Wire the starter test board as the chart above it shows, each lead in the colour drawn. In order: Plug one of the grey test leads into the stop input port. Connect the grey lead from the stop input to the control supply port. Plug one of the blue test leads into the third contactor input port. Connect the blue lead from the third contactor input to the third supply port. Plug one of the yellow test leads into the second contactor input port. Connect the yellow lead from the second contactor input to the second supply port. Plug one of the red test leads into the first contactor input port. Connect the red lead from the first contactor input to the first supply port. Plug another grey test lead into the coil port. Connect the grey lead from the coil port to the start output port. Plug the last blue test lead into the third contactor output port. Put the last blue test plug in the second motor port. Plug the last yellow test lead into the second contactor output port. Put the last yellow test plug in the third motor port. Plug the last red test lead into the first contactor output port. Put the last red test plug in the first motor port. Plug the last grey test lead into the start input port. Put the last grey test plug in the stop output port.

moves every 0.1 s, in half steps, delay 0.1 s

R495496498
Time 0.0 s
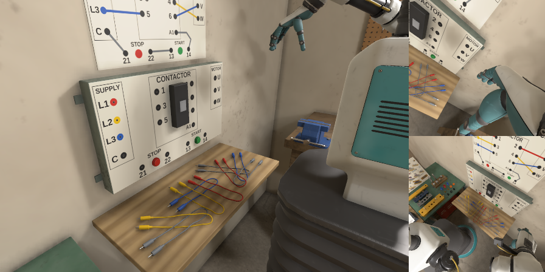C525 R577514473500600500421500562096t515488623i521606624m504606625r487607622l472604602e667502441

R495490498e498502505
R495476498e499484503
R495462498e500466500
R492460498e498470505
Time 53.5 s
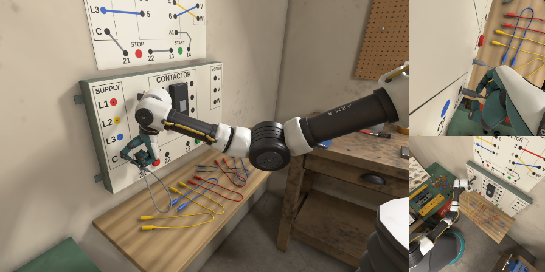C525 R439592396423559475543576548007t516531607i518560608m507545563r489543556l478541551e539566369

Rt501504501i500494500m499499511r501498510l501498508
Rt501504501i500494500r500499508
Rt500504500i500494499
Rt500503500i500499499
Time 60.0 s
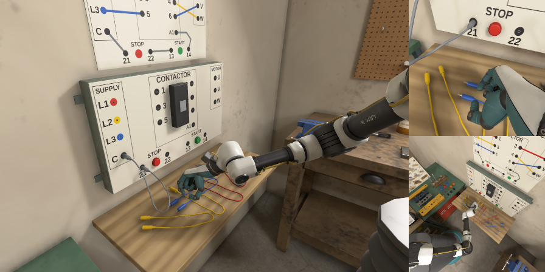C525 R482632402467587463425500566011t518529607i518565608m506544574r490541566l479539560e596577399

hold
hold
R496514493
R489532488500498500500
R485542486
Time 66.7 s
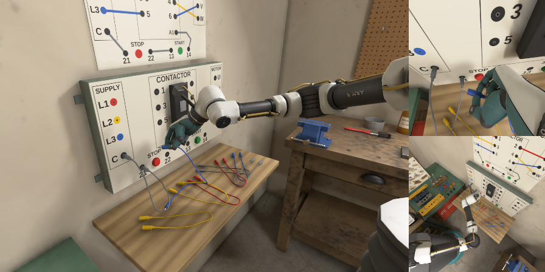C525 R467587410455578455455523586000t519538605i518560606m506545563r490542556l478541551e582550414

R482390485476530507500
R483388487474530508500
R487384489474530508500
R491384492474528508500
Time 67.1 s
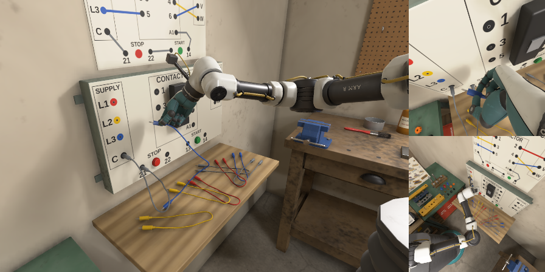C525 R463565407443568454472536589000t519538605i518560606m506545563r490542556l478541551e576546413

R496384493475528509500
R500386496475528509500
R504384500474528510500
R508384502474528510500
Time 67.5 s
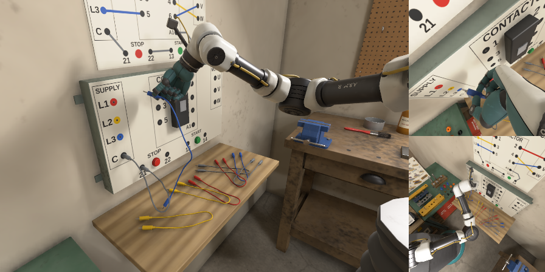C525 R461542406430556456487551585000t519538605i518560606m506545563r490542556l478541551e567546410

R514390508474528510500
R517400509477526508500
R513434507485518506500
hold
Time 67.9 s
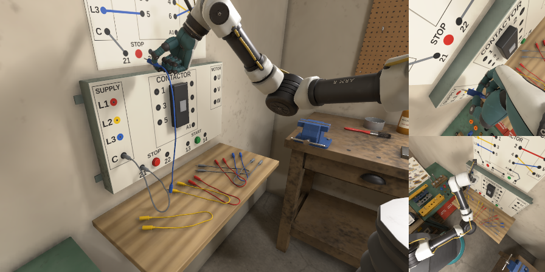C525 R463520408418543462499565576000t519538605i518560606m506545563r490542556l478541551e557543405

R502496499
hold
hold
hold
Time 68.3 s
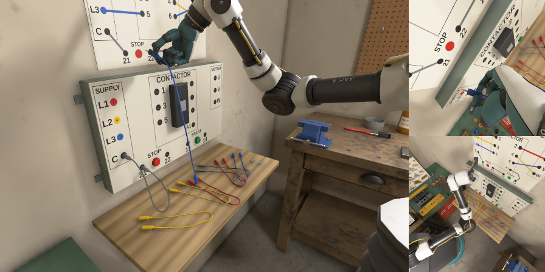C525 R464517409417541463501567574000t519538605i518560606m506545563r490542556l478541551e556542405

hold
hold
hold
hold
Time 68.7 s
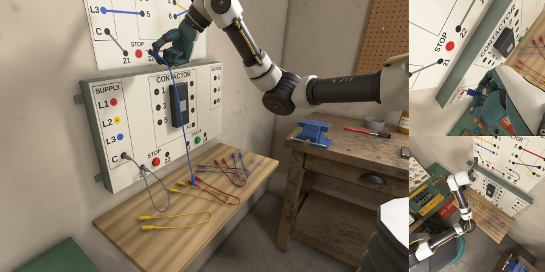C525 R464517409417541463500567574000t519538605i518560606m506545563r490542556l478541551e556542405

hold
hold
hold
hold
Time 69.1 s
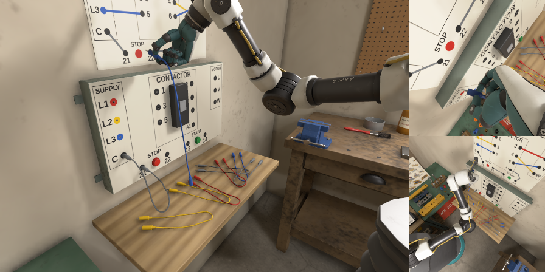C525 R464517409417541463500567574000t519538605i518560606m506545563r490542556l478541551e556542405

hold
hold
hold
hold
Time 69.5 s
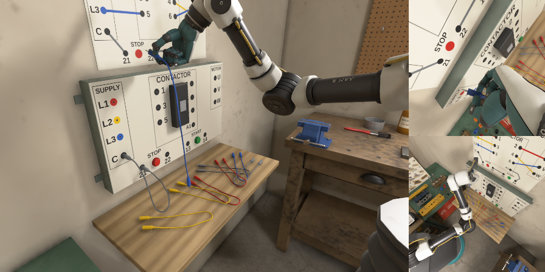C525 R464517409417541463500567574000t519538605i518560607m506545563r490542556l478541551e556542405

hold
hold
hold
hold
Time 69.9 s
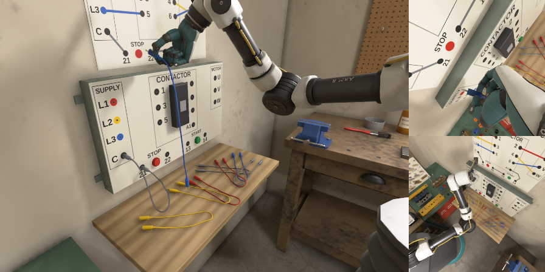C525 R464517409417541463500567574000t519538605i518560607m506545563r490542556l478541551e556542405

hold
hold
hold
hold
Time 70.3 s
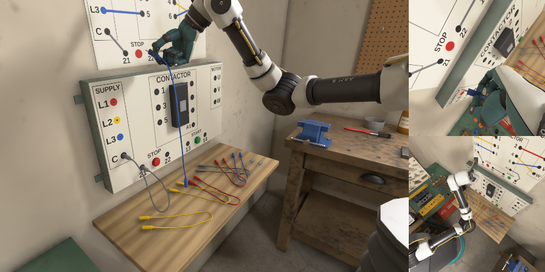C525 R464517409417541463500567574000t519538605i518560607m506545563r490542556l478541551e556542405

hold
hold
hold
hold
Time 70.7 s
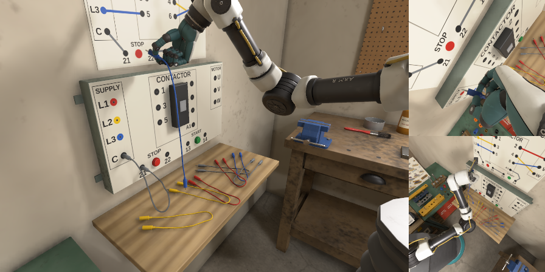C525 R464517409417541463500567574000t519538605i518560607m506545563r490542556l478541551e556542405

hold
hold
hold
hold
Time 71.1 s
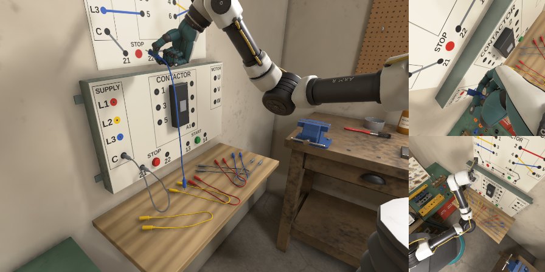C525 R464517409417541463500567574000t519538605i518560607m506545563r490542556l478541551e556542405

hold
hold
hold
hold
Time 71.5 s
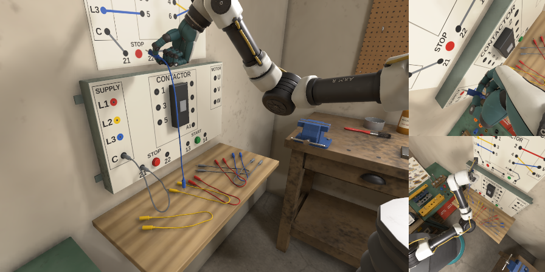C525 R464517409417541463500567574000t519538605i518560607m506545563r490542556l478541551e556542405

hold
hold
hold
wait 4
R501496493498498501500
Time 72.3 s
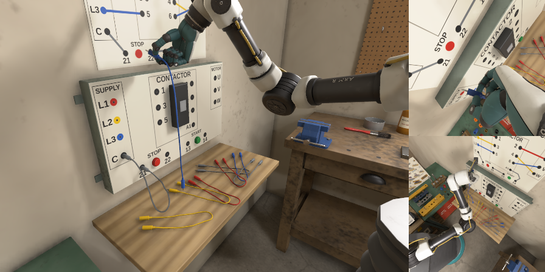C525 R464517409417541463500567574000t519538605i518560607m506545563r490542556l478541551e556542405

R497506467491490500500
R492516438482480501500
R490522421479474503500
R487522420477470504500
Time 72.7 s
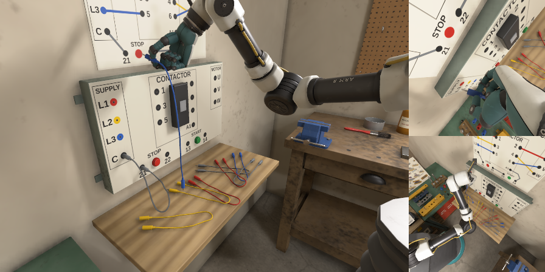C525 R463519401420537453494573569000t519538605i518560607m506545563r490542556l478541551e558543406

R487524420475470505500
R487522420475472505500
R486524418476472502500
R486524418476470502500
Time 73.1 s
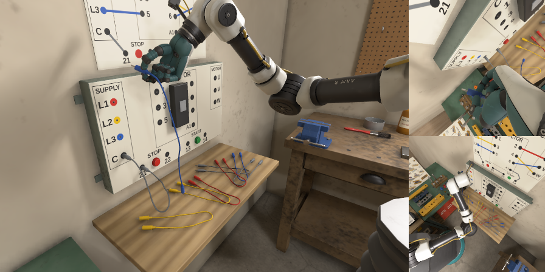C525 R460524385430526433479582553000t519538605i518560606m506545563r490542556l478541551e561544408

R483524418477470504500
R485522426477474504500
R492512449486482503500
R499504478494492501500
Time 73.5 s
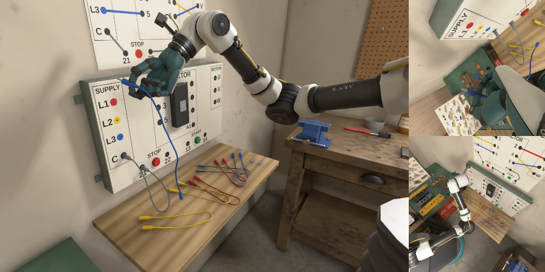C525 R457529369444512418469589534000t519538605i518560606m506545563r490542556l478541551e558549403

hold
hold
hold
hold
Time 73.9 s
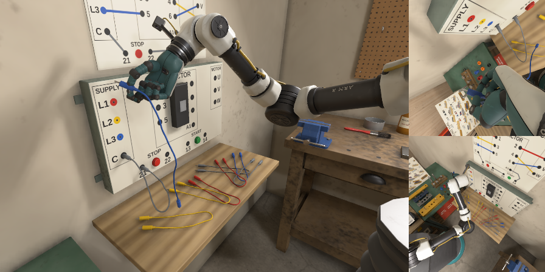C525 R457529368445511417468589533000t519538605i518560606m506545563r490542556l478541551e558551402

hold
hold
hold
hold
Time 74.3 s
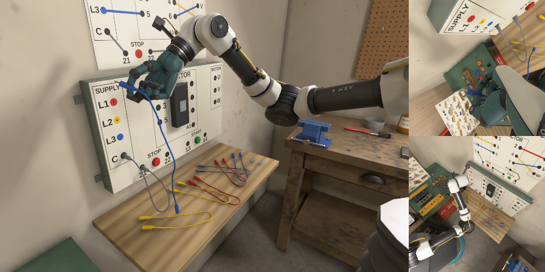C525 R457529368445511417468589533000t519538605i518560606m506545563r490542556l478541551e558550402

B499499500
B494495500
B486489501
B481485501
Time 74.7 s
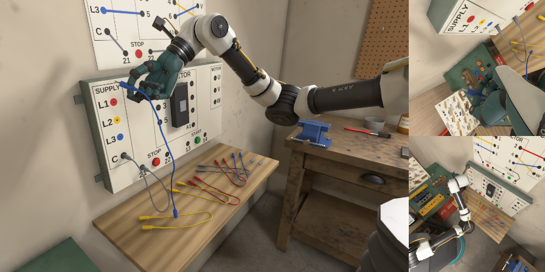C525 R458530368445512417468589533000t519538605i518560607m506545563r490542556l478541551e558550403

B481485501
B486489500
hold
hold
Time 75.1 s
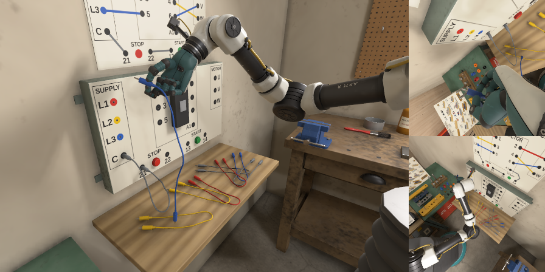C525 R466529377445511417468589533000t519538605i518560607m506545563r490542556l478541551e565550410

hold
R492498491
hold
hold
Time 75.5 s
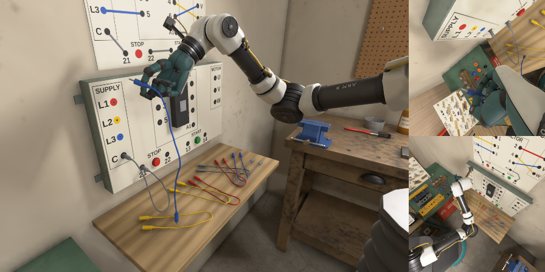C525 R463529374446512417468589533000t519538605i518560607m506545563r490542556l478541551e564551410

hold
hold
hold
hold
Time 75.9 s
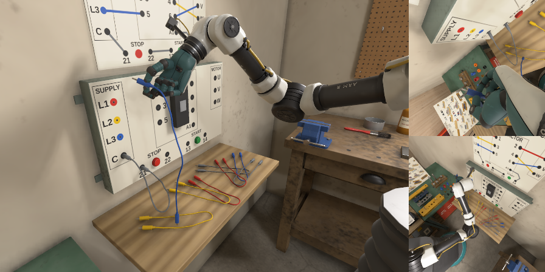C525 R464529376446511417468589533000t519538605i518560607m506545563r490542556l478541551e564550410

hold
hold
hold
hold
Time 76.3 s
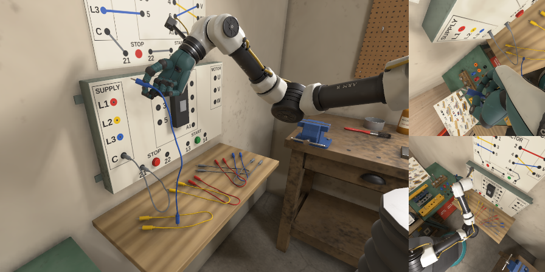C525 R464529375446511417468589533000t519538605i518560607m506545563r490542556l478541551e564551410

hold
hold
R491498492500516500500
R481498488502530499500
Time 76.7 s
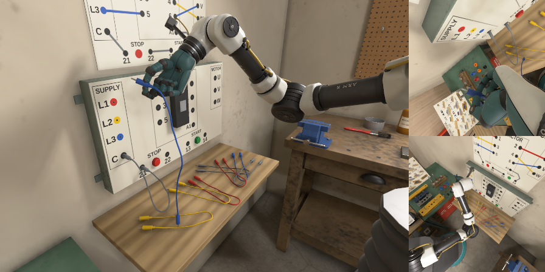C525 R464529375445511417469589533000t519538605i518560607m506545563r490542556l478541551e564550410

R478496481501538502500
R478496481501538502500
R481508483502536499500
R486520487502530496500
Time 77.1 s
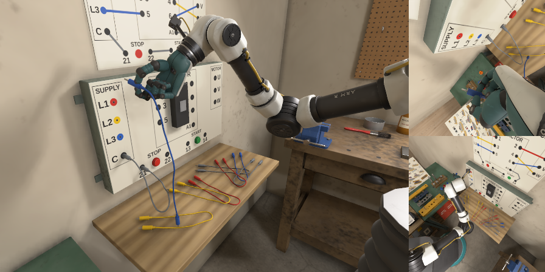C525 R459530373426512434477589541000t519538605i518560606m506545563r490542556l478541551e558558400

R493536492503520494500
R500550496504512491500
R503556498506508490500
R505554504506508490500
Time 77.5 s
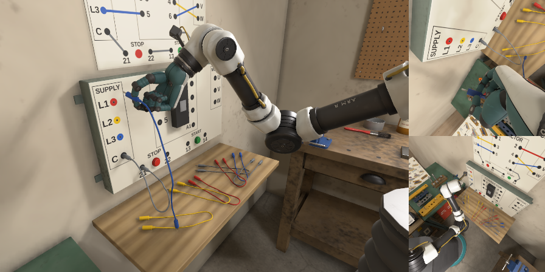C525 R457538373419517444487588545000t519538605i518560606m506545563r490542556l478541551e554566390

R515544531508510486500
R526530561508512482500
R534518589510512481500
R539512602510512481500
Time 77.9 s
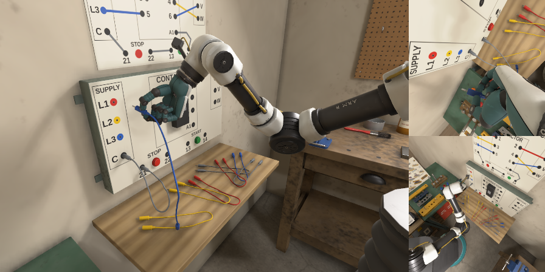C525 R459547381418528451500587550000t519538605i518560606m506545563r490542556l478541551e558568392

R540510604510512481500
R540512599511514478500
R537524594511514478500
R533540587511514478500
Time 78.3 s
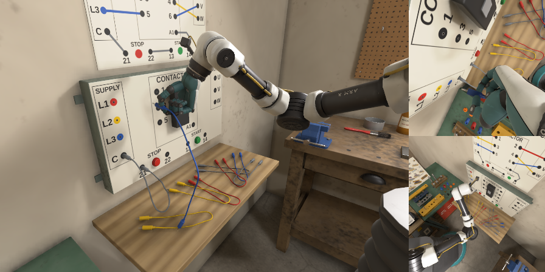C525 R467552403419543461517582555000t519538605i518560606m506545563r490542556l478541551e568557409

R528560574513516474500
R522574559515518473500
R514584536514520472500
R504580523515518473500
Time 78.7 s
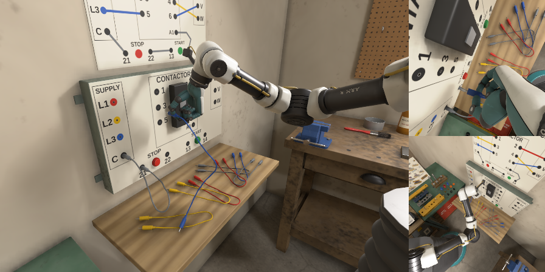C525 R473565418424559474536572559000t519538605i518560606m506545563r490542556l478541551e572555412

R483552519510512481500
R468524525506506490500
R475504517
hold
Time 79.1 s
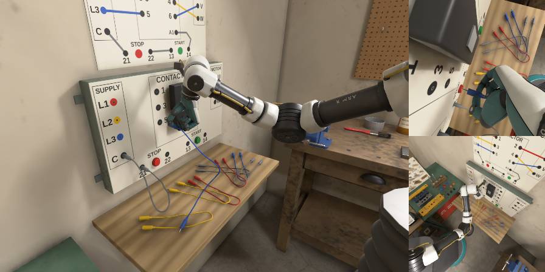C525 R469575424430569482548565559000t519538605i518560606m506545563r490542556l478541551e562563400

R501496497
hold
hold
hold
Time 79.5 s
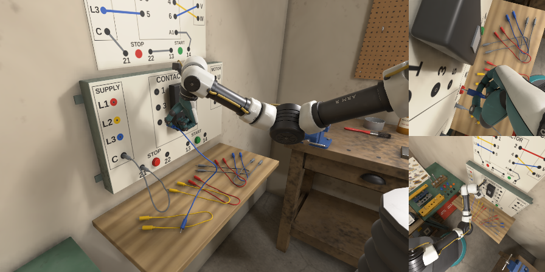C525 R468576424430569483548564559000t519538605i518560606m506545563r490542556l478541551e560563398

hold
hold
hold
hold
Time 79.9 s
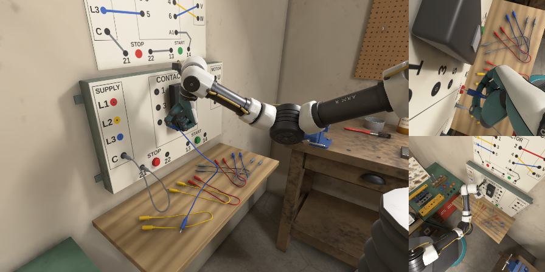C525 R468576424430569483549564559000t519538605i518560606m506545563r490542556l478541551e560563398

hold
hold
hold
hold
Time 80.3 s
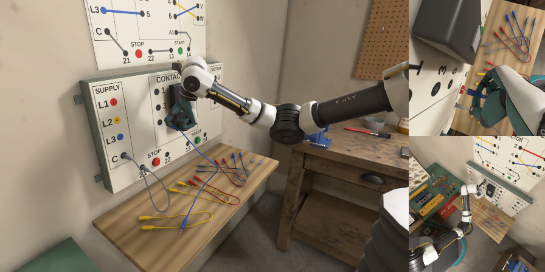C525 R468576424430569483548564559000t519538605i518560606m506545563r490542556l478541551e560563398

hold
R492496507
R482496517499500498500
R477496520
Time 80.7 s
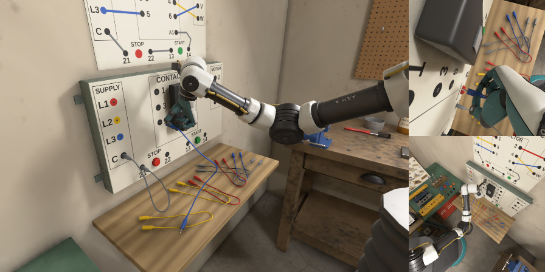C525 R467576425430569483549564559000t519538605i518560606m506545563r490542556l478541551e559563398

R481496515499502498500
R487496510
R494496506
hold
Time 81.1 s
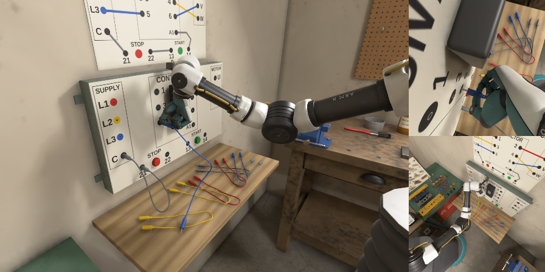C525 R463576428430570483550564558000t519538605i518560606m506545563r490542556l478541551e553560394

R502494499
hold
hold
hold
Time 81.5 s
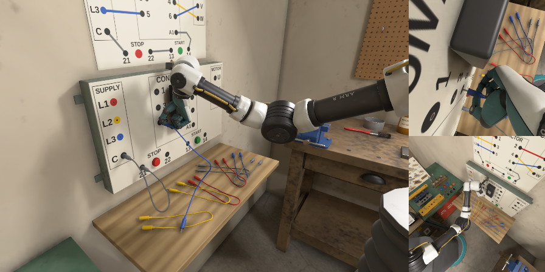C525 R463576428430570483550564558000t518538605i518560606m506545563r490542556l478541551e553560394

hold
hold
R506494499
hold
hold
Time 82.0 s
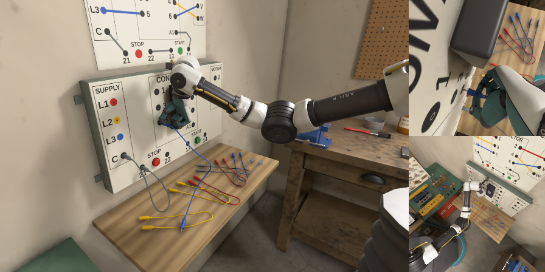C525 R463576428430570483550564558000t519538605i518560606m506545563r490542556l478541551e553560394

hold
R499494503
R496494505
R492494507
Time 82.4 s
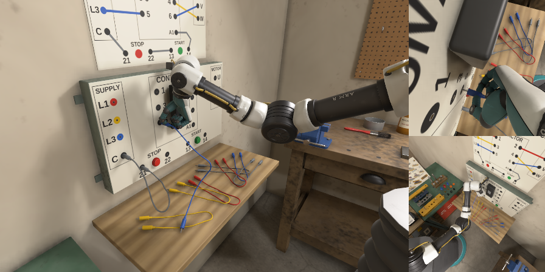C525 R463576429430570483550564558000t518538605i518560607m506545563r490542556l478541551e553560394

R492496507
R492496507
hold
hold
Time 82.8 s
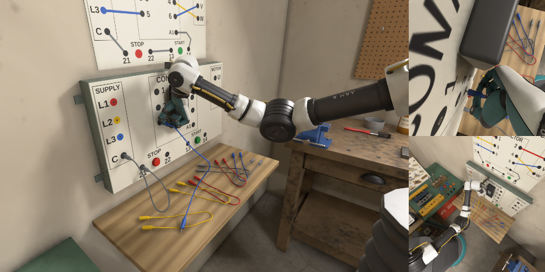C525 R462575430430570483550564558000t517538605i518560607m506545563r490542556l478541551e551558393

hold
hold
hold
R500496500t501507497i501493497
R502496499t501500500i500499500
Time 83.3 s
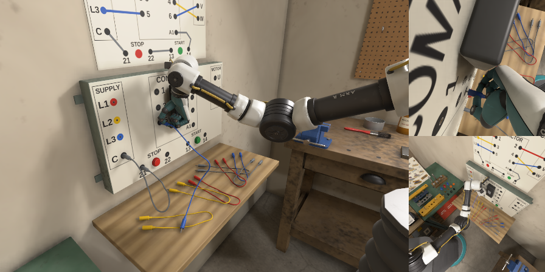C525 R462575430430570483550564558000t517538605i518560607m506545563r490542556l478541551e551558393

R503496498t500498500i500502500
R506496494
R515500487500502500500
R521502481499506498500
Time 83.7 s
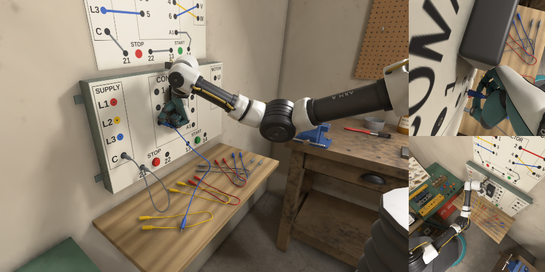C525 R462575430430570483550564558003t517536606i518562607m506545563r490542556l478541551e551559393

R519502485
R511498491i500499500
Rt500498500m500499503r500499502l500499501
Rt500504501i500496501m500499512r500498510l501498509
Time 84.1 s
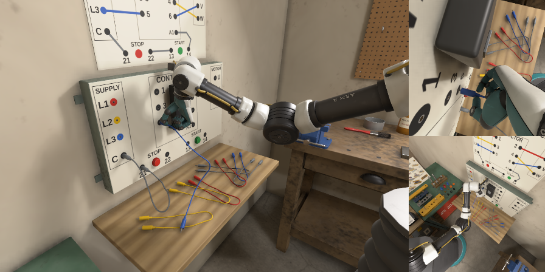C525 R465576428430570485552564557002t517536605i518562607m506545563r490542556l478541551e554561394

Rt500503501m500499511
Ri500496501
Rt501497500i501495500
Ri500499499
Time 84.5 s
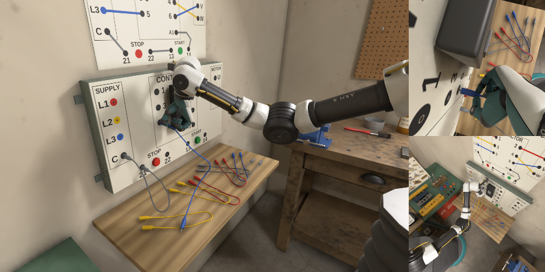C525 R465576428430570485552564557000t517537607i518558608m506543574r490540566l479539560e554561394

Rt501502498i501497498m500500499r500500499l500500499
Rt501505497i501496497m500500497r500500497l500500497
Rt501506498i501495498l501500497
R502496499m500500497r500500497
